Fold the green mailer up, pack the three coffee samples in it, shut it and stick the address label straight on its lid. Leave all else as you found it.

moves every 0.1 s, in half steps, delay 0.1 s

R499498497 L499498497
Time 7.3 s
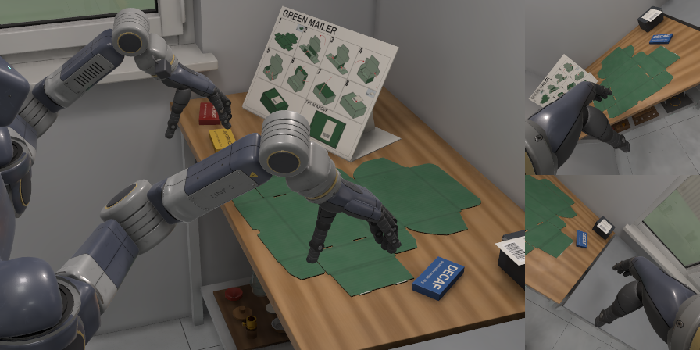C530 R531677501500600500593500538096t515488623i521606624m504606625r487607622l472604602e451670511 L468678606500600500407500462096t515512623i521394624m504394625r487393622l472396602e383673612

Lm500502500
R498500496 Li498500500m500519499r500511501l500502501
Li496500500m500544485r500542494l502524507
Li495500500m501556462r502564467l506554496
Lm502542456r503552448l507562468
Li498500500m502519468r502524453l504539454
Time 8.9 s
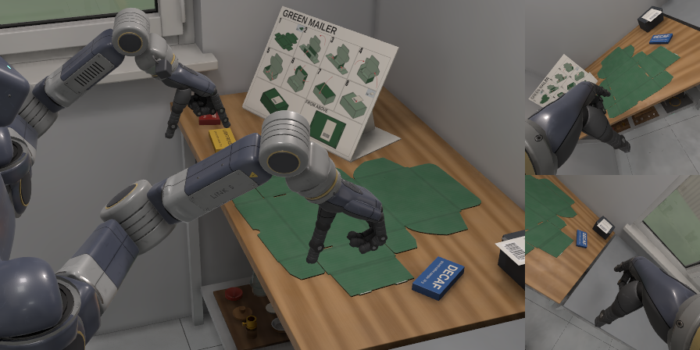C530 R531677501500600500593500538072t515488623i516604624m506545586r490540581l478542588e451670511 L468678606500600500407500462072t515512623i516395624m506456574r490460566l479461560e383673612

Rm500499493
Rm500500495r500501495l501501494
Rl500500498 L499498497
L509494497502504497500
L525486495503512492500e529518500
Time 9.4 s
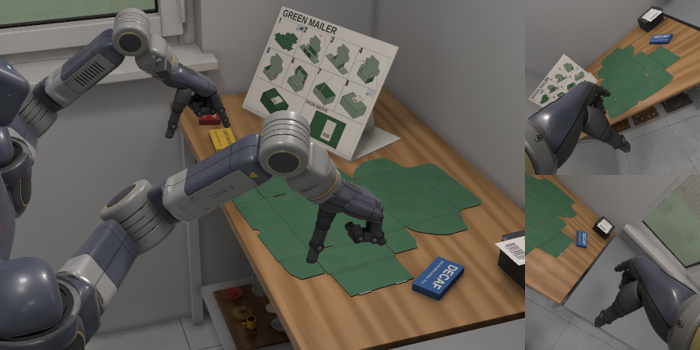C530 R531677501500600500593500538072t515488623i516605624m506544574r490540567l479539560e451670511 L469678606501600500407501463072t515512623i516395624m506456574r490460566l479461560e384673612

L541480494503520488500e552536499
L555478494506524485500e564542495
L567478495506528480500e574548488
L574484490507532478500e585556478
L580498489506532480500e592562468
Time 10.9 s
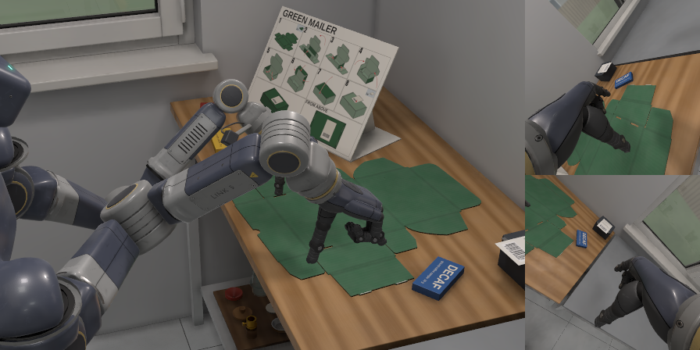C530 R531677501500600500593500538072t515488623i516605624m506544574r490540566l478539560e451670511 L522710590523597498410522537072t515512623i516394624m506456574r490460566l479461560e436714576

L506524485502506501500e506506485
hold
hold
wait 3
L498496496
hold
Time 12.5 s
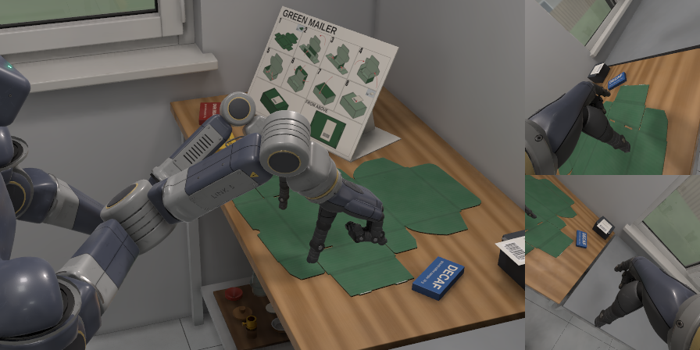C530 R532677501500600500593500538072t515488623i516605624m506544574r490540566l478539560e451670511 L523713588522598498411521539072t515512623i516394624m506456574r490460566l479461560e436715574

R532480495501494484500e533522487
R541476497501492481500e541526482
R546472497500490478500e551534475
R547472498500486476500e555538470
R550476501498484474500e558544462
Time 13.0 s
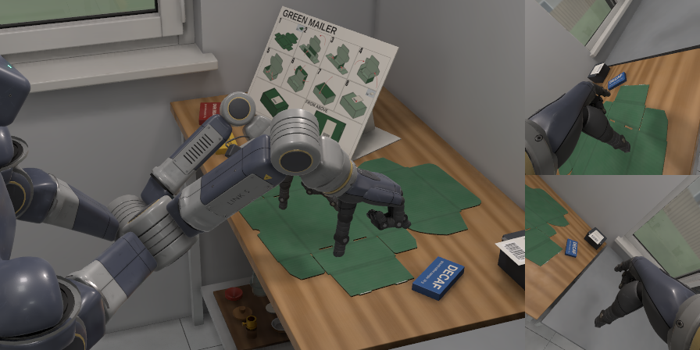C530 R542671501516599501589486544072t515488623i516605624m506544574r490540566l478539560e461676507 L523713588522598498411521539072t515512623i516394624m506456574r490460566l479461560e436715574

R549484502495482475500e562548452
R548492504493478478500e562548445
R544506506494474481500e560550437
R540520505493472485500e556552429
R535536505492470490500e550552423
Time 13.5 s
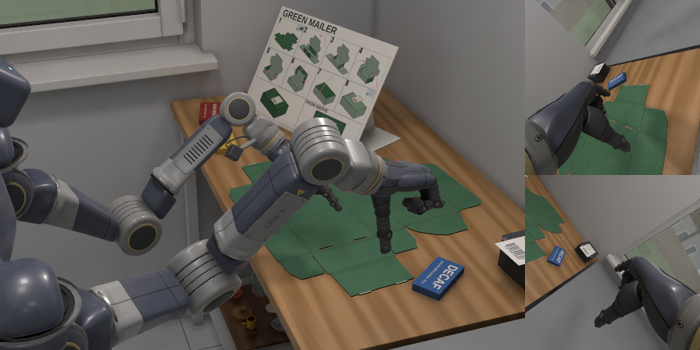C530 R557668503536593500574471561072t515488623i516605624m506544574r490540566l478539560e477689494 L523713588522598498410521539072t515512623i516394624m506456574r490460566l479461560e436715574

R528552502492470494500e543552420
R522564500494470501500e537548418
R515574496495472507500e529544418
R507580490498474511500e519544419
R499582487503476514500e511540423
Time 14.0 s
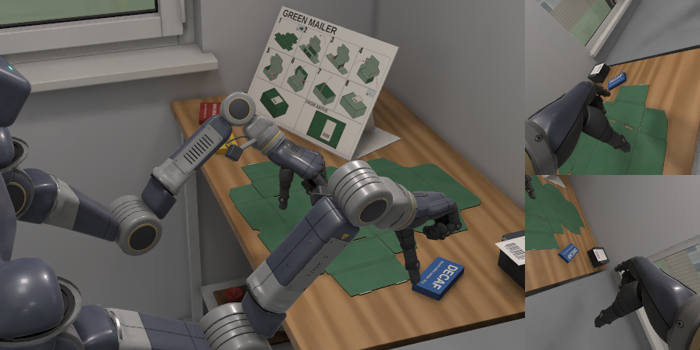C530 R564683504538593503553475581072t515488623i516605624m506544574r490540566l478539560e488702472 L523713588522598498411521539072t515512623i516394624m506456574r490460566l479461560e436715574

R493580485504478515500e506536431
R490576483504480515500e501532438
R487566484506484516500e498526446
R486556485506488516500e497520454
R487544487505492513500e495516465
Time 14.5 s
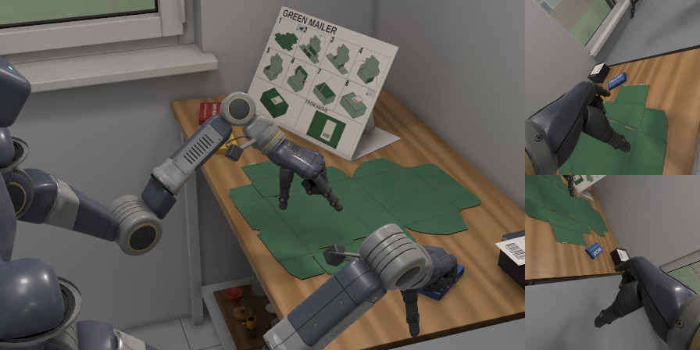C530 R562705500523597512540480589072t515488623i516605624m506544574r490540566l478539560e489712454 L523713588522598498411521539072t515512623i516394624m506456574r490460566l479461560e436715574

R490532490506494509500e495512475
R492520494504496505500e497506483
R495508497502498504500
R497500498
hold
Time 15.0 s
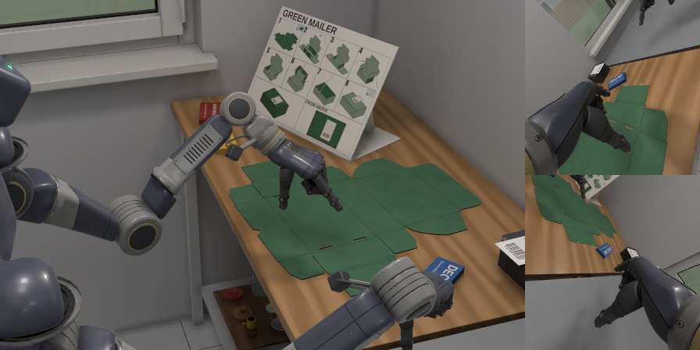C530 R560713498514598516537479591072t515488623i516605624m506544574r490540566l478539560e488715447 L523712588522598498411521539072t515512623i516394624m506456574r490460566l479461560e436715574

hold
hold
hold
R497496498
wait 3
B501502500
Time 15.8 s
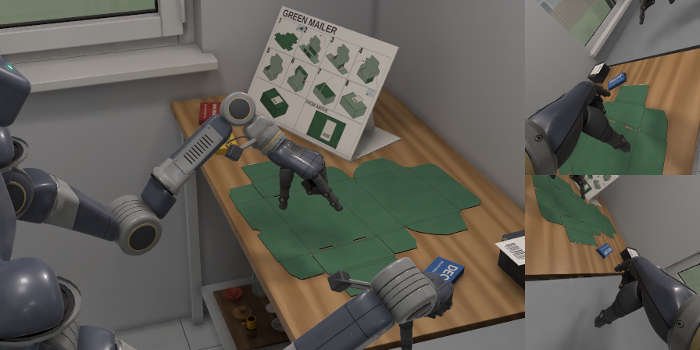C530 R560713498514598517537479591072t515488623i516605624m506544574r490540566l478539560e488715447 L523712588522598498410521539072t515512623i516394624m506456574r490460566l479461560e436715574

R497498501 B506508500
B512516501
B518524501
B523532501
B528539502
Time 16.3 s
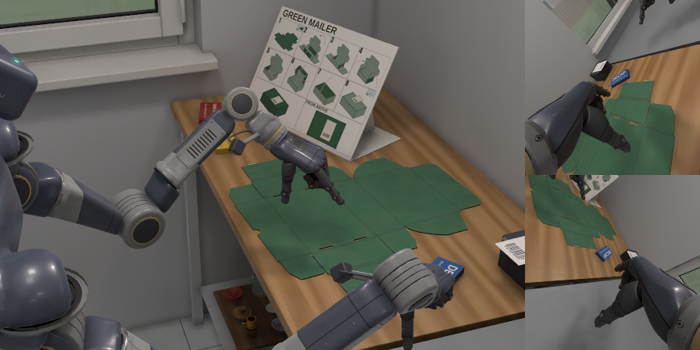C530 R561713506514598517537479591072t515488623i516605624m506544574r490540566l478539560e490715455 L525712595522598499410521539072t515512623i516394624m506456574r490460566l479461560e438715582

B532544502
B535548502
B537551502
B538554503
B539554503
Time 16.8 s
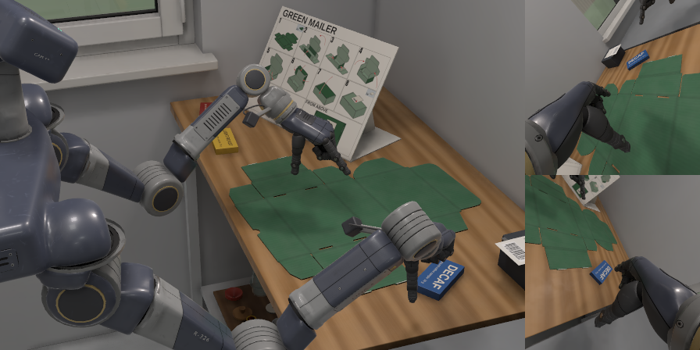C530 R569713541514598517536479591072t515488623i516605624m506544574r490540566l478539560e499715493 L532712630522598499410521538072t515512623i516394624m506456574r490460566l479461560e446715620

R497498500 B539553502
B537551502
B534548502
B531543502
B527537502
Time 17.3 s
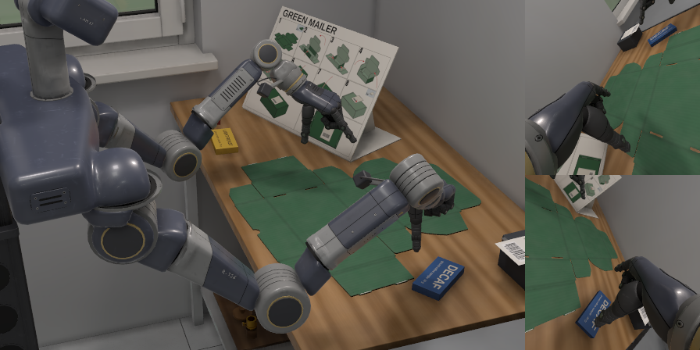C530 R576713574514598517535479591072t515488623i516605624m506544574r490540566l478539560e506715521 L538713662522598498410521538072t515512623i516394624m506456574r490460566l479461560e451715647

B522531501
B517523501
B511515500
B505507500
hold
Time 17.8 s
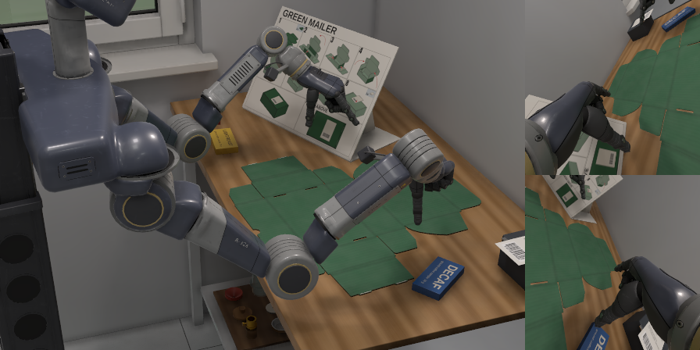C530 R580713593514598517535480592072t515488623i516605624m506544574r490540566l478539560e510715540 L542713682522598498410521537072t515512623i516394624m506456574r490460566l479461560e455715666

hold
hold
hold
hold
hold
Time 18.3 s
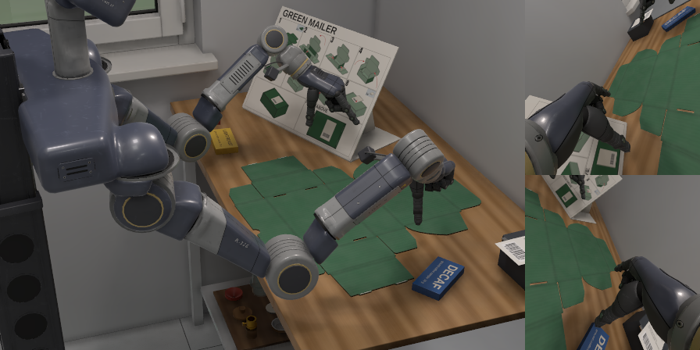C530 R580713593514598517535479591072t515488623i516605624m506544574r490540566l478539560e510715540 L542712681522598499410521537072t515512623i516394624m506456574r490460566l479461560e455715666

hold
hold
R498492499e502492501 L498492499e502492501
R498480499e502478501 L498480499e502478501
R497464500e502464501 L497464500e502464501
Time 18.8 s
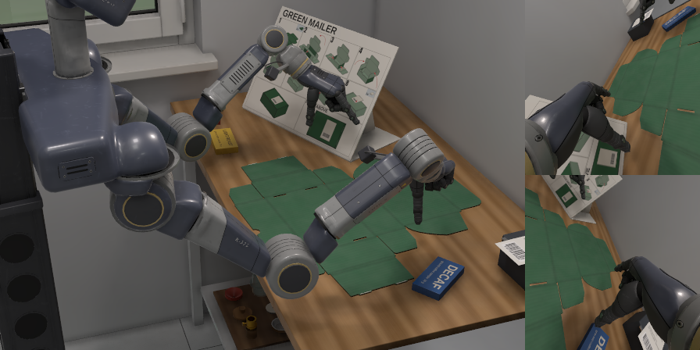C530 R580712593514598517535479591072t515488623i516605624m506544574r490540566l478539560e510714540 L542712681522598499410521537072t515512623i516394624m506456574r490460566l479461560e455714666

R497450500e504454501 L497450500e504454501
R497448498e504452501 L498448499e504452501
R497454498e502454501 L498454496e502454501
R498456499e502454501 L497456498e502454501
R498458499e502456501 L497456500e502456501
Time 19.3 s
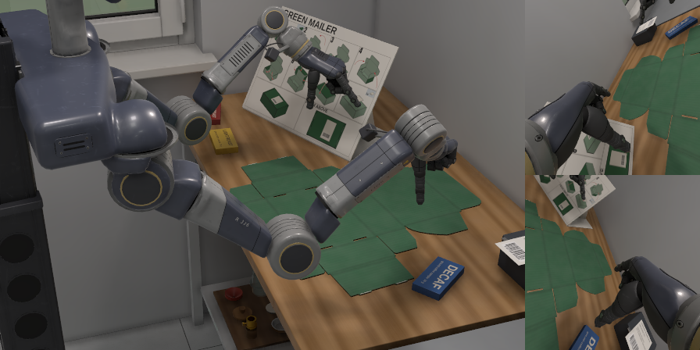C530 R580699593514598517535479591072t515488623i516605624m506544574r490540566l478539560e511700540 L542699681522598499410521537072t515512623i516394624m506456574r490460566l479461560e456701667

R498460499e502458501 L498458499e503458500
R498462499e502460501 L498462499e501460498
R497468500e497462500 L498468499e498464499
R497482500e497476500 Le497476498
hold
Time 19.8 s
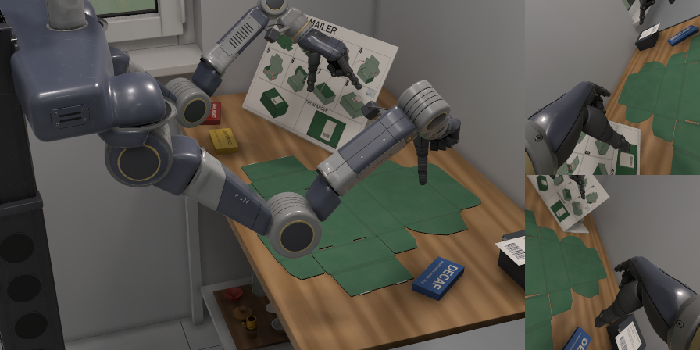C530 R580689593514598517535479591072t515488623i516605624m506544574r490540566l478539560e510691540 L542689682522598499410521537072t515512623i516394624m506456574r490460566l479461560e455691666

L498498499
hold
hold
R497506498t500502500i500499500 L496506499t500498500i500501500
R497516498t500510501i500491501 L496516499t500490501i500509501
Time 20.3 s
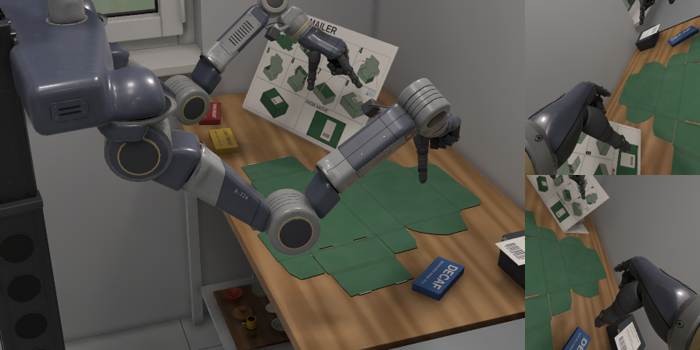C530 R580689593514598517535479591072t515488623i516605624m506544574r490540566l478539560e510692540 L542689681522598499410521537072t515512623i516395624m506456574r490460566l479461560e455692666

R497522498t500513501i500489501 L497522500t500488501i500511501
R496522499t500514499i499485496 L498522499t500487499i499515496
R496520499t500512493i500486490 L498522499t500488494i500514490
R496520499t500513485i500485483 L497520500t500487486i500515483
R498520499t501511485i501490487 L497520500t501488485i501510487
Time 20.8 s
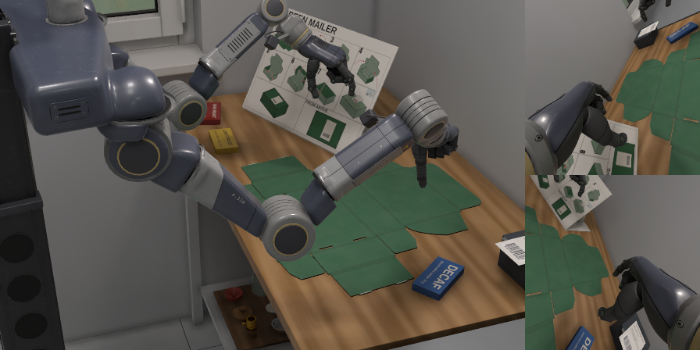C530 R580695593514598517535479591045t515505622i515587621m506544574r490540566l478539560e508694540 L542695682522598499410521537046t515496623i515413621m506456574r490460566l479461560e453694665

R498520499t500504491i500497492 L496520499t500495491i501503493
R496520499t500503496i500499499 L497522498t500498496i500499500
R496520499t499503498i500499500 L498520499t499497497i500501499
R497520498t500503498 L498520499t500497497i500502499
R497522498 L496522499
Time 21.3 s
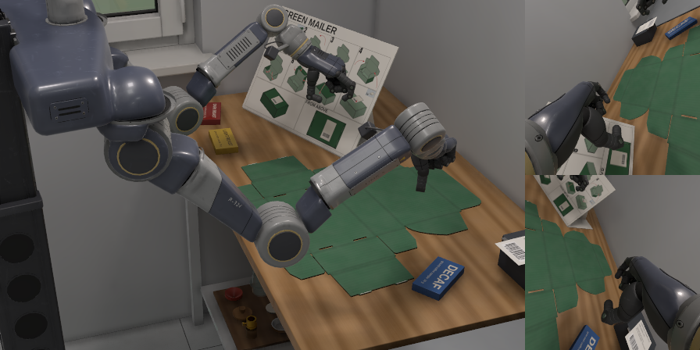C530 R580701593514598517535479591028t515517607i516577608m506544574r490540566l478539560e505698539 L542701682522598499410521537029t515484608i516422608m506456574r490460566l479461560e451698663

R496520499 L496522499
R497520500 L497520500
R497520500 L498520499
R497522498 L498520499
R497520498 L498520499
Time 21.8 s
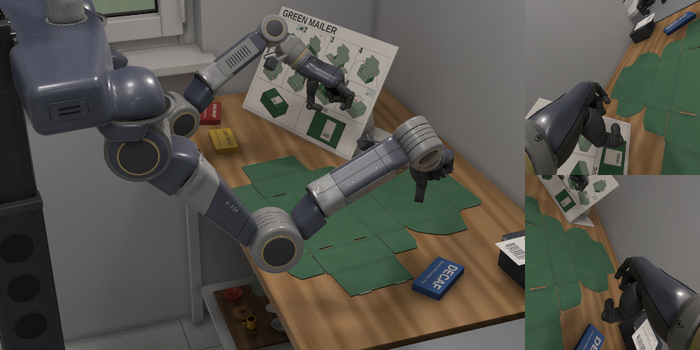C530 R579707593514598517535479591027t516518607i516576608m506544574r490540566l478539560e503700539 L541707682522598499410521537027t516482606i516424607m506456574r490460566l479461560e449700662

R497518498501502498500 L497518500500502500500
R497510500 L496512499
R497502500
L498498499
hold
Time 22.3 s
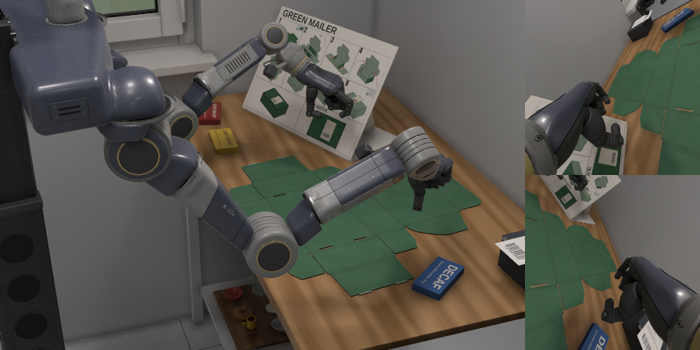C530 R579711593514597517535479591027t516518607i516576608m506544574r490540566l478539560e501702539 L541711682522598498410521538027t516482606i516424607m506456574r490460566l479461560e448701661

R493500503497496500500t500496502i499504502 L498500499
R463508525494482501500t499492509i499506507 L498510499
R428516549490468503500 L498522499
R410520561488462503500i500504506 L498528499
R408520562486460502500 L498528499
R410520561487460505500 L497528498
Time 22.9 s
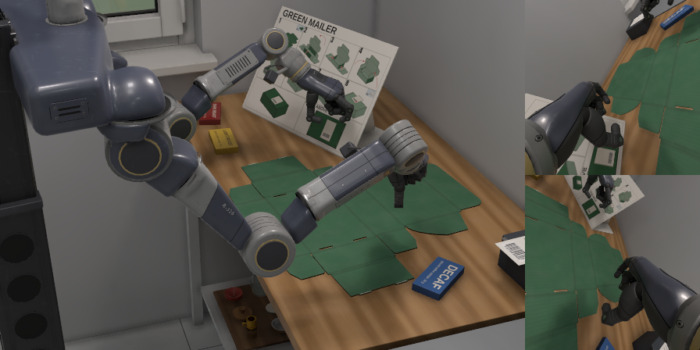C530 R564715603509599512513487598039t515510615i515583616m506544574r490540566l478539560e498704542 L541716682522598498410521538027t516482606i516424607m506456574r490460566l479461560e447703660

R410520561487460505500 L497526498
R412520560488460503500 L500526497
R412520560488460503500 L500528497
R415524557488462503500 L497532498
R425532550489466505500 L498536496
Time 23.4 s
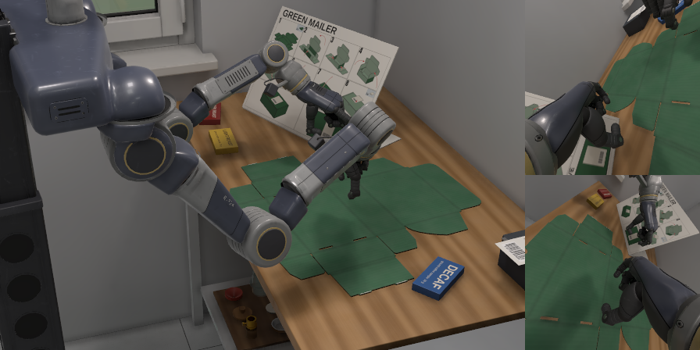C530 R539721620503600501475500597039t515510616i515584617m506544574r490540566l478539560e497703550 L541725681522598498410521538027t516482606i516424607m506456574r490460566l479461560e445705658

R449550533493478503500 L501550496
R473564517497488500500 L502564494
R489568505 L500560493
R497560500 L500548493
R498550499 L499534494
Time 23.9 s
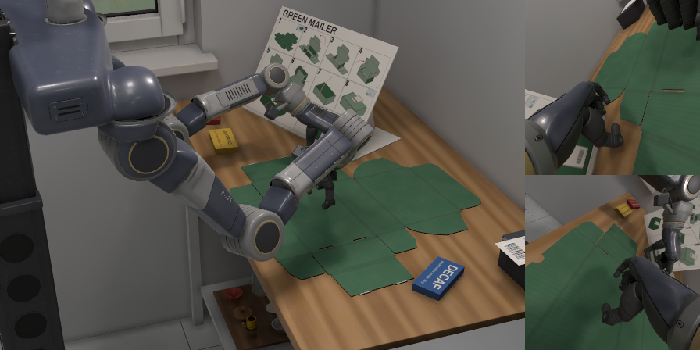C530 R530737627502600496460504592039t515510616i515584617m506544574r490540566l478539560e493706551 L542740680522598498410521538027t516482606i516424607m506456574r490460566l479461560e443708656

R498540496 L500524497
R500520497 L498512499
hold
R501516496i499502501
Lt501502501
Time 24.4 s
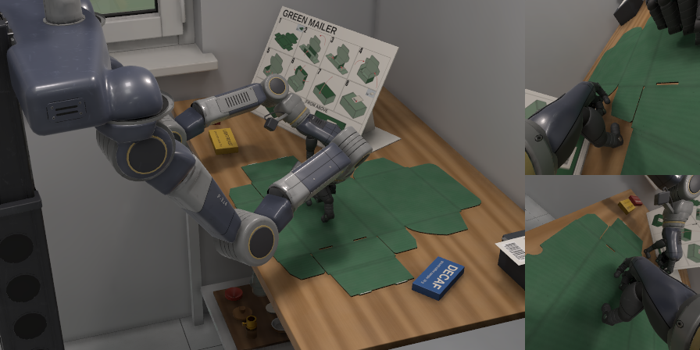C530 R530742627502600499460502592038t515510615i515583615m506544574r490540566l478539560e492706551 L542743680522598499410521538026t515482606i516424607m506456574r490460566l479461560e443708655

Rt500499500i499502502 L500504497
L503504492
Rt501499500 L504504488
Ri500503502 L504504484t501501500
L504504484
Ri499504503 L504504488t502501500
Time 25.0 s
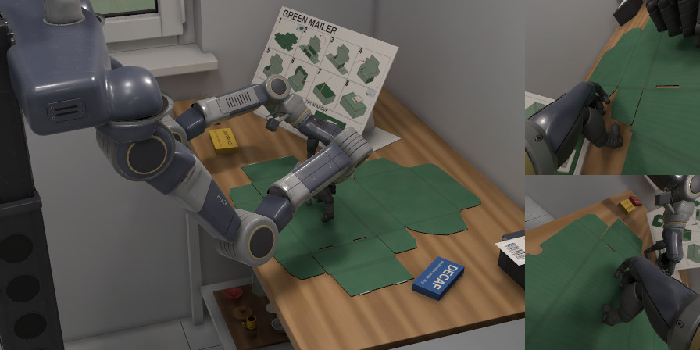C530 R530742627502600499460502592039t515509615i515583615m506544574r490540566l478539560e492707551 L543743679522598499410521538028t515483607i516424607m506456574r490460566l479461560e443708655

L502502494
L502496494t503500500
L500490493
Ri499505502 L500482493
Ri499506503 L501476491t504499499
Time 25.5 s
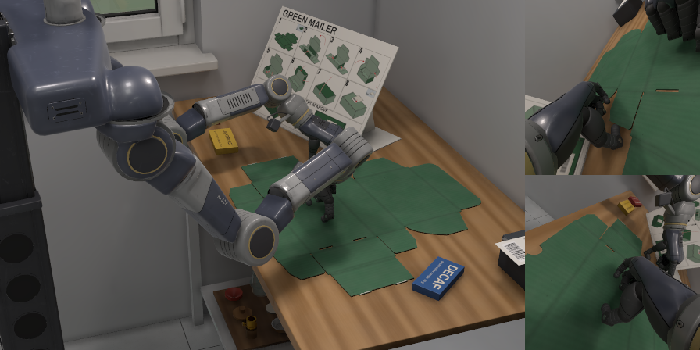C530 R530742627501600499460501592039t515509615i516583616m506544574r490540566l478539560e492707551 L543742677522598499410521538029t515484607i516424607m506456574r490460566l479461560e443708654

Ri498506503 L504472488
Rt499500500 L506468485
Ri498507502 L508464479t504499499
L510464473t504499499
L513466468
